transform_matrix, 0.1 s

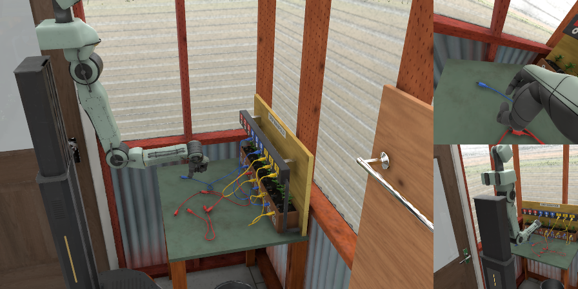R 499 104 78, -21 15 -97, 58 82 0, 11, tips 22 35 129, 23 78 131, 8 52 89, -13 48 80. Base. Camera 287 -1622 1121, 17 88 -45, 98 -20 -2
matrix: -0.791 0.576 -0.206 0.499 0.556 0.817 0.149 0.104 0.254 0.003 -0.967 0.078; gripper: 0.011; thumb: 0.022 0.035 0.129; index: 0.023 0.078 0.131; middle: 0.008 0.052 0.089; ring: -0.013 0.048 0.080
base: 0.000 0.000 0.000

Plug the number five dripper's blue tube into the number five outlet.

matrix: -0.792 0.573 -0.211 0.497 0.553 0.820 0.149 0.107 0.258 0.001 -0.966 0.076; index: 0.023 0.077 0.131
